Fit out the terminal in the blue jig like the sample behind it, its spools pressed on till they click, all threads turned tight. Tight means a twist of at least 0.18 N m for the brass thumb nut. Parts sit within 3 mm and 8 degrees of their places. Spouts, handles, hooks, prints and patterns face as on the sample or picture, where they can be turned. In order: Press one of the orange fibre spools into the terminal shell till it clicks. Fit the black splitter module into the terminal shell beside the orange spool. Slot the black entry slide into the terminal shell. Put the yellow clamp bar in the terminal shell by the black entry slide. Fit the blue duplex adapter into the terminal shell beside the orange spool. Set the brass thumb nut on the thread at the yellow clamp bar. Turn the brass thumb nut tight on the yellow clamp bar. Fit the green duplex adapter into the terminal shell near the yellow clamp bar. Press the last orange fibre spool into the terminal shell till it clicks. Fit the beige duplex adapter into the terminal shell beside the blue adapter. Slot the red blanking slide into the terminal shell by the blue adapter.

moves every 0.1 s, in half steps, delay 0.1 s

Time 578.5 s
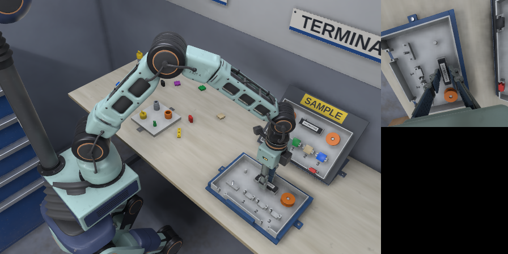C544 R562718409500600500571500571027e487604419

R497468505
R485448521502500502500
R473438541503502504500
R457454569505502505500
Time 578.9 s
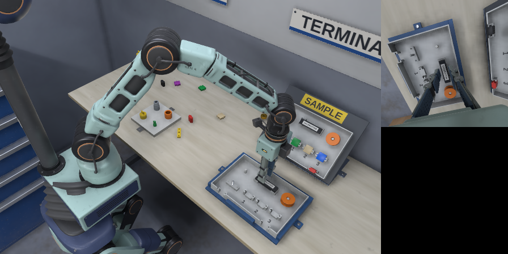C544 R560709413499600501571499571027e483601419

R444480585505502505500
R438496594505502505500
R440500594505502505500
R438500596505502505500
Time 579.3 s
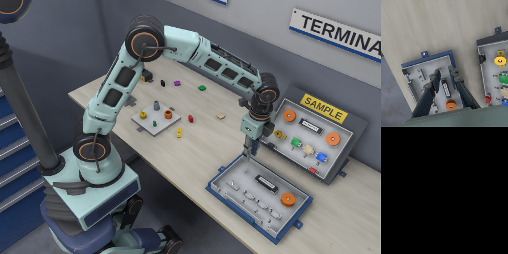C544 R548705431496600505572499569027e474595423

R440500594505502505500
R439500592507502505500
R440500594507502505500
R440500594505502505500
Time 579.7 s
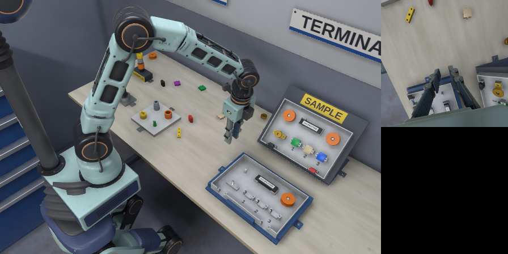C544 R535705452493599509573499568027e466591427

R440500594505502505500
R438500596507500505500
R440500594507500505500
R438500596505502505500e483500527
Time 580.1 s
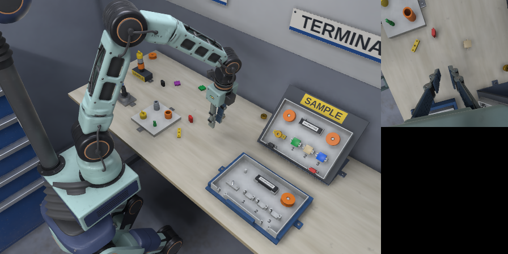C544 R521705473490599512574499567027e461589431

R438500594505502505500e483500529
R438500596507502505500
R440500594507502505500
R440500594505502505500
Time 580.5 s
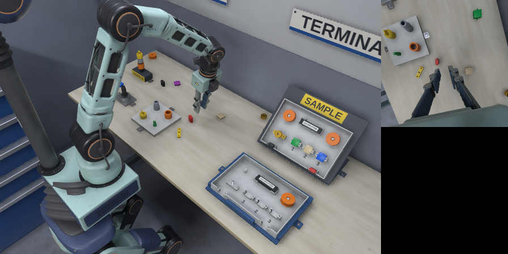C544 R508705494487598516575499566027e457589437

R441500592505502505500
R440500596507502505500
R440500594507502505500
R438498594505502505500
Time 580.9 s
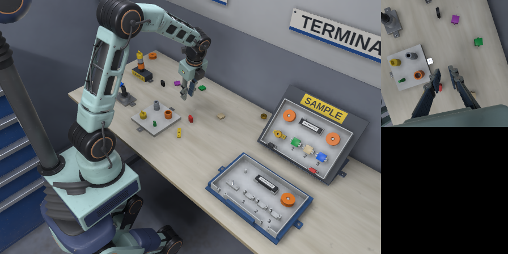C544 R494705515484597520576499565027e456591443

R441500592505502505500
R438500596507502505500
R442500594507502505500
R440500594507502505500
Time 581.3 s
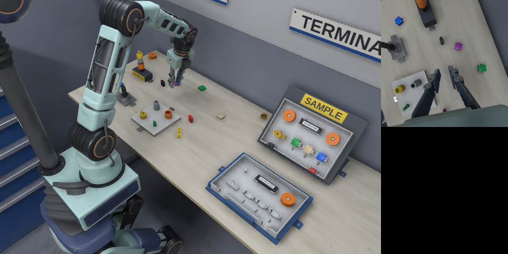C544 R481705535481595523577500564027e456594452

R443502589507502503500
R451510576505502503500
R460518562505500503500
R478524536e497518527
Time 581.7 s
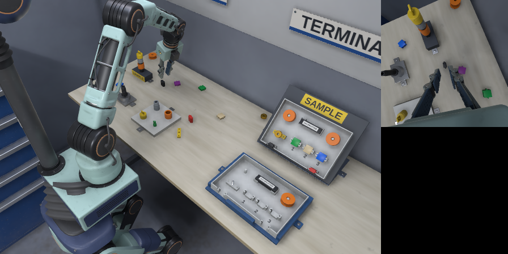C544 R469706553478594526578500563027e455599461

R492522512
R500514500
R502506498
hold
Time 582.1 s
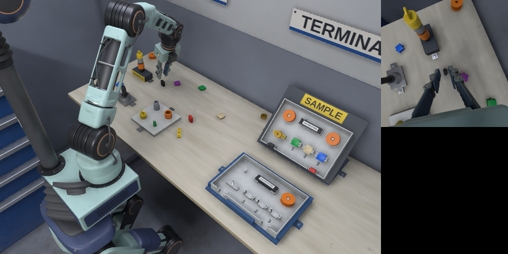C544 R467710556478594527577500563027e454602465

hold
hold
R500512498500504500500
R500524498500508500500
R498530498
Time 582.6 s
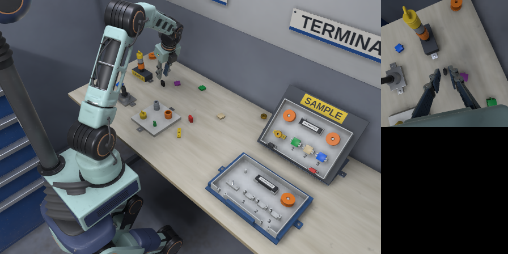C544 R467711556478594528578500562027e454602465

R500528500
R500520500
R500512500
hold
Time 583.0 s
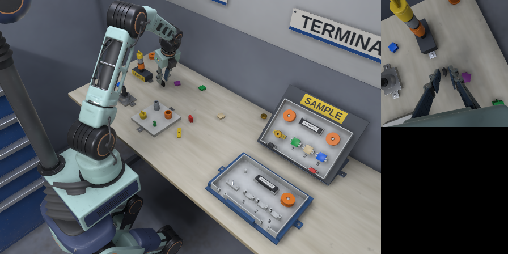C544 R467717556479594528580500560027e455604467

hold
R500500500500502500473
hold
hold
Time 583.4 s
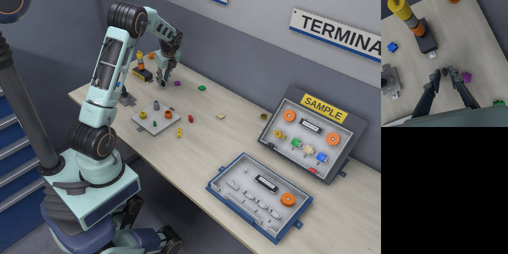C544 R467718556479594528580500560026e456604467

hold
hold
hold
hold
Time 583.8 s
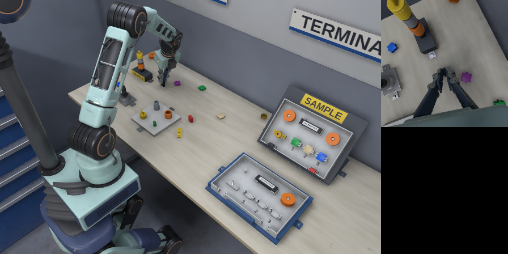C544 R467718556479594528580500560011e455604467

hold
R500486500
R500468500498502502500
R503448493494514503500
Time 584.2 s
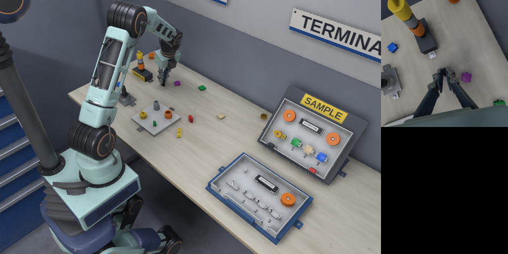C544 R467717556479594529580500560010e455603467

R507438484491526504500
R510442468486532502500
R518456452486534502500
R522474441487534504500
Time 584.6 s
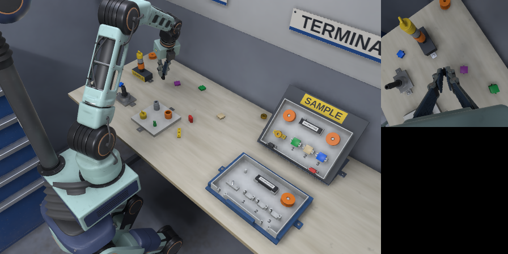C544 R468705552482595526589505545010e450598462

R523490435487534504500
R525498433486536502500
R525500433486536500500
R526500430488536500500
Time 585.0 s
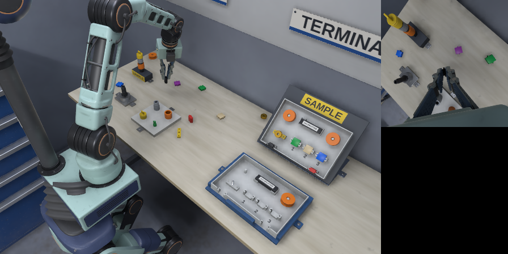C544 R473701539485597521597510520010e447593455

R525500433488534500500
R525500433488534500500
R525502435488534500500
R525500433490534500500
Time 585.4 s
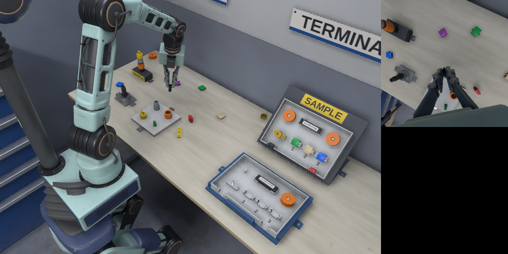C544 R479701524490598516599511492010e444589448

R527500432490536500500
R525500433490536500500
R525502433489536498500
R525500433491536497500
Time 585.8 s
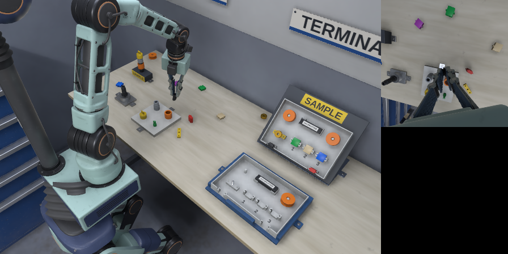C544 R484701509494599511593510465010e442586442

R525500433491536497500
R525500433491536497500
R525500435491534495500
R525500433491534495500
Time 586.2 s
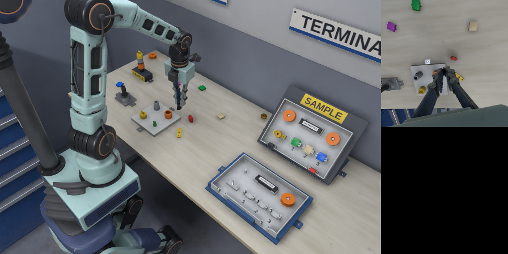C544 R490701494498600507580505440010e440584435

R525500433493536495500
R527500432493536495500
R525500433493536495500
R525500435493536493500
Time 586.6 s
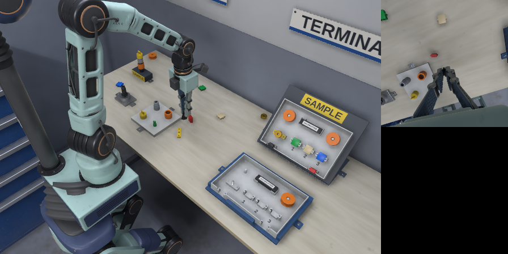C544 R495701479503600501561499420010e438583430

R525500433495536493500
R525500433495536493500
R525500433495536493500
R526500430495536493500
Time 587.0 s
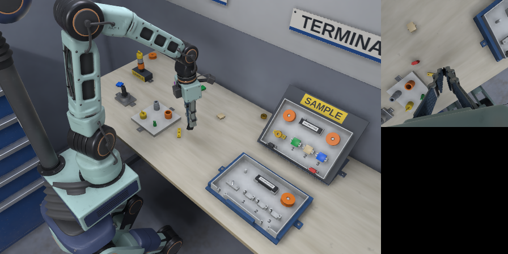C544 R501701464507600496537494407010e437582425

R527500432497536492500
R525500435496536491500
R523500435496534491500
R525498433496534491500
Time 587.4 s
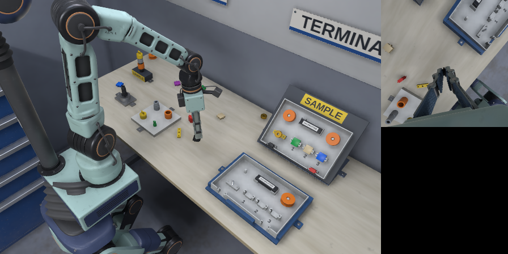C544 R507701449511599491509490401010e436581421

R526500430498536490500
R525500435498536488500
R525500435498534488500
R525500433498534488500
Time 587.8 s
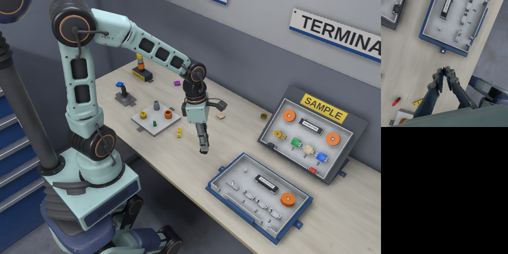C544 R512701434516598486481489402010e435581418

R525500433498534488500
R525500433500536488500
R525500435500534488500
R525504433500534486500
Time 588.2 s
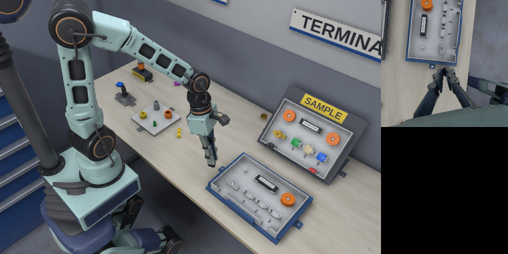C544 R518701419520596481455492411010e435581416

R525510435500534486500
R521524446500532488500
R517536460500528488500
R509534480501516492500e526508532
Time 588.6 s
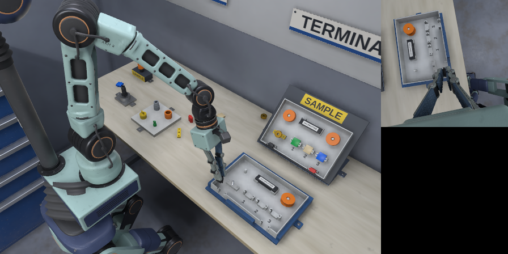C544 R523704405523594476433497425010e439582419

R501524494
R498512500
R500504500
hold
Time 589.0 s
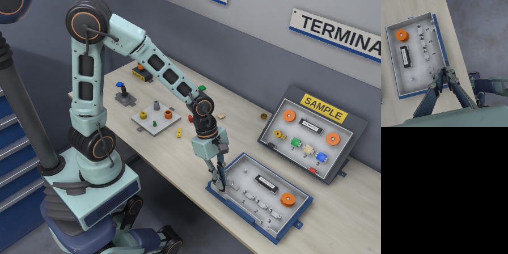C544 R524709403525594475428500430010e443583424

hold
hold
R502500498
R504502497
R502502498500498500500
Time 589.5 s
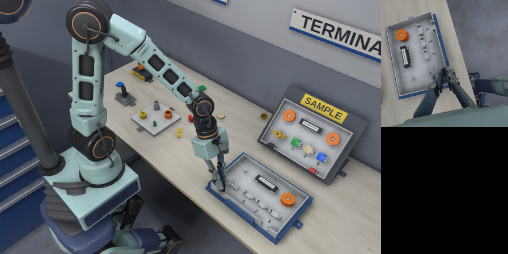C544 R524709403525594475428500430010e444583424

R502504500
R502506498
R502508498
R500510500
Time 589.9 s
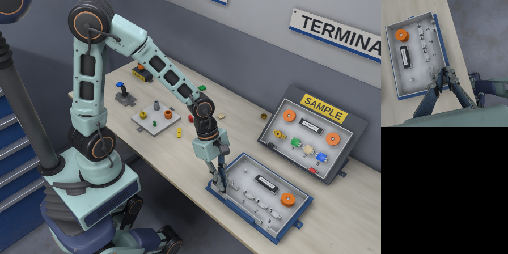C544 R525710402525594475429500430010e445583425

R498512500
R500514500
R500514500
hold
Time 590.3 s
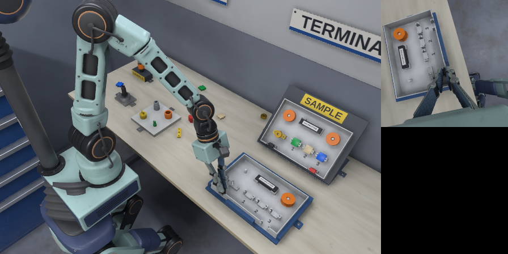C544 R525713402525593475429500430010e447584426

hold
hold
R500506500
R500510500
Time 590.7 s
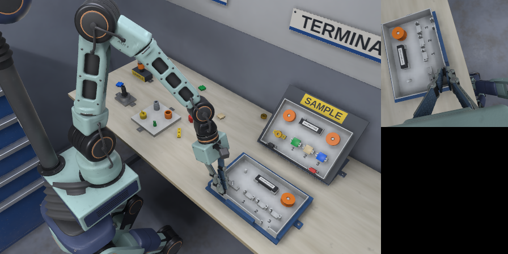C544 R525714402525593475429500430010e447584427

R500512500
R500512500
hold
hold
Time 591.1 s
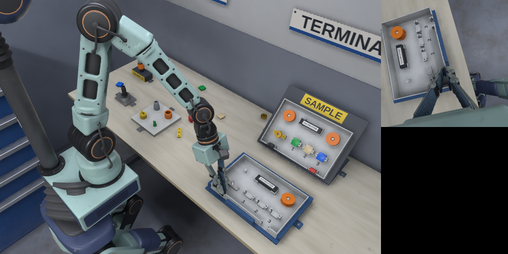C544 R525715402525593475429500430010e448584428

R500506500
R500502500500500500510
R500500500500500500508
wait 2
R498498500
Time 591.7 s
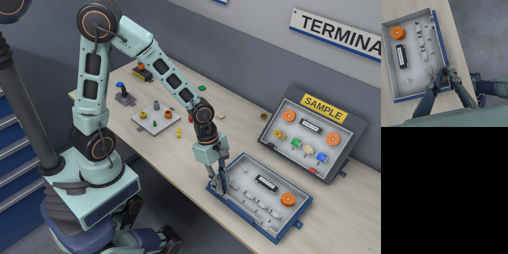C544 R525715402525593475429500430019e448584427

R498486500
R497470505500502500511
R488456526504510501500
R475452551511518502500
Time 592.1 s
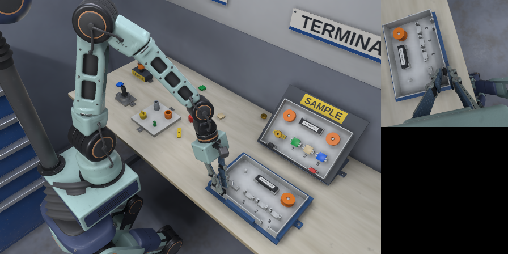C544 R524711402525594475429500430022e445583425

R462468574513522502500
R455488589515524503500
R452498596515526505500
R450500598515528505500
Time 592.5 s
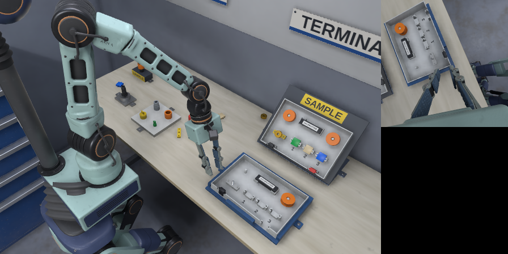C544 R517704417520596480419505442030e436581418

R452502596513528506500
R452502596513528506500
R452500596513526506500
R450500598513528506500
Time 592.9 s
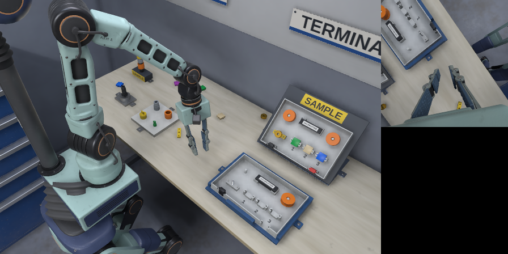C544 R506704438513598486408507461030e435581418

R448502599514528508500
R450504598514528508500
R454508596514526508500
R455518591512526508500
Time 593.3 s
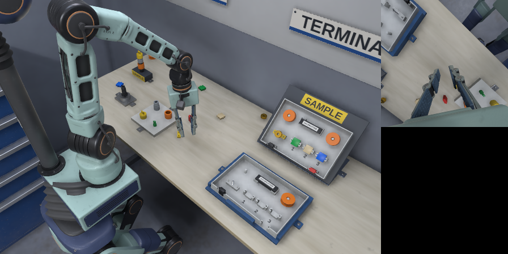C544 R495704460507599492402505482030e435582423

R467534567510524508500
R479548542509520506500
R491544520
R497530505502504502500
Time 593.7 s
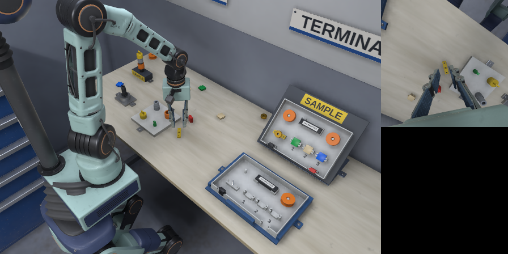C544 R488711475501600498400501500030e437583432

hold
hold
R502500500
hold
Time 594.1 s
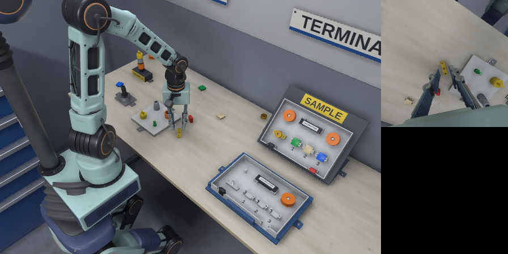C544 R487715475500600499400500502030e438584435

hold
hold
R500512500
R502522500502500500500
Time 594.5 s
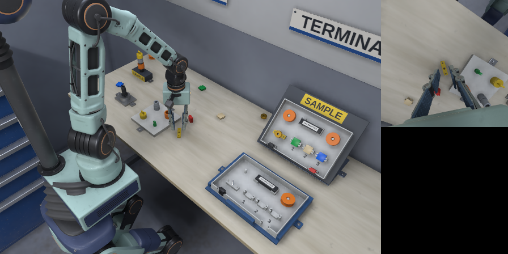C544 R487715475500600499400500501030e438584435

R502526502
R500524500
R500520500
R500512500
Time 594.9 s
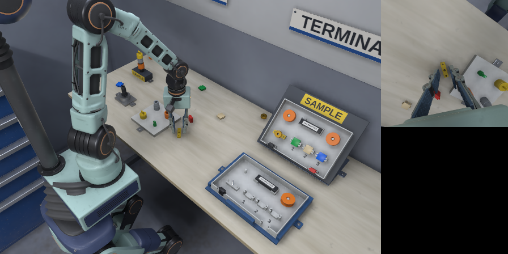C544 R488720476500600500400500501030e440585439

hold
hold
R500500500500500500470
hold
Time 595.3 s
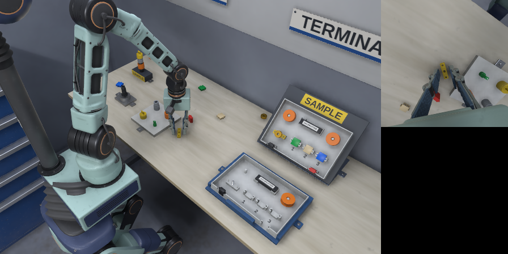C544 R488722476500600500400500501030e441586440

hold
hold
hold
hold
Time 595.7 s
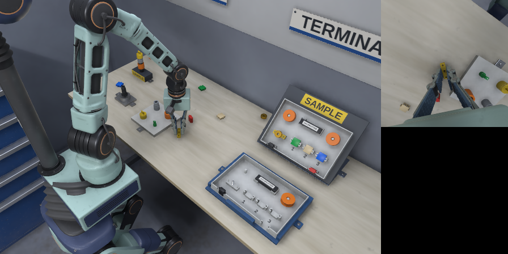C544 R488722476500600500400500501013e441586440

hold
hold
R500484500
R502466498500498500500
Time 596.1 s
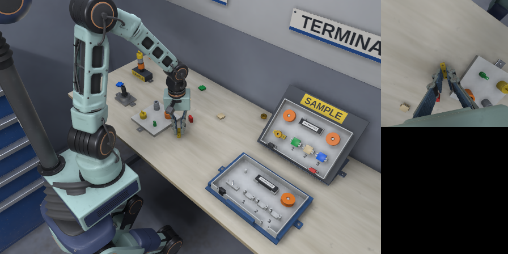C544 R488722476500600500400500501013e441586440

R508442488500490500500
R518426474500480500500
R536436449500474500500
R552462426498472500500
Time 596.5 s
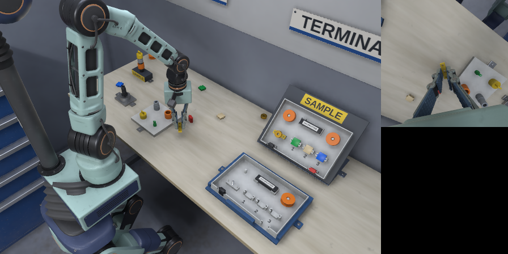C544 R489710473501600501400501494013e437583430

R560484416498472502500
R563496412498472500500
R563502410498472498500
R562502412498472498500
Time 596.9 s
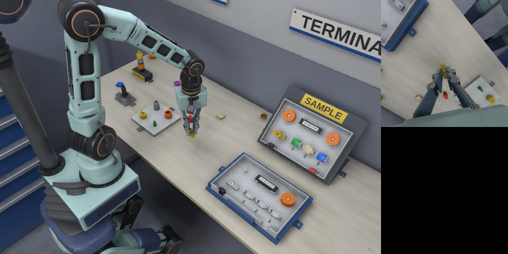C544 R502705455499600501404500473013e438582425

R565500409500470500500
R563500412500472500500
R563500412498472498500
R563500410498470498500
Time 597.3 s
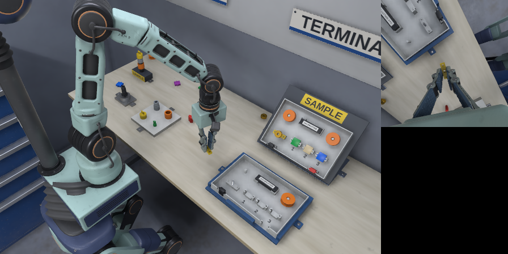C544 R516705436499600501412500453013e445584426

R562502414500472498500
R560504414500472498500
R552510426498476498500
R539518446498482498500
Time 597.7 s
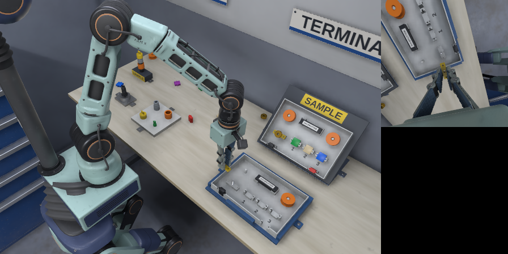C544 R529705417499600501424500435013e457587427

R521522472500490498500
R507520493500496498500
R500514500
hold
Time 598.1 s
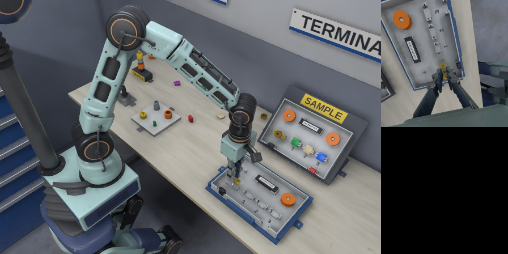C544 R535710409500600500430500429013e464590427

hold
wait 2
R500502500
R500506500
R500510500
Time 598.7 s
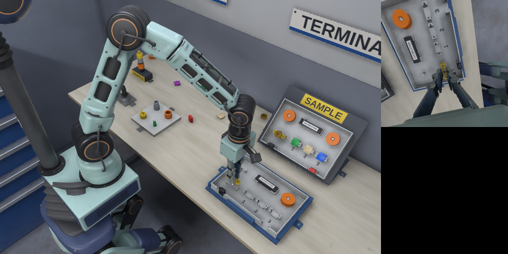C544 R535710409500600500430500429013e464590427

R500510498
R500510498
R500512500
R500514500
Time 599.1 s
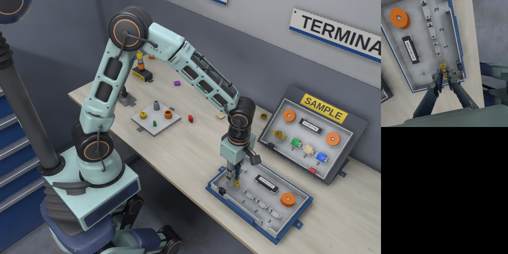C544 R535712409500600500430500429013e466591428

R500512500
R500506500
hold
hold
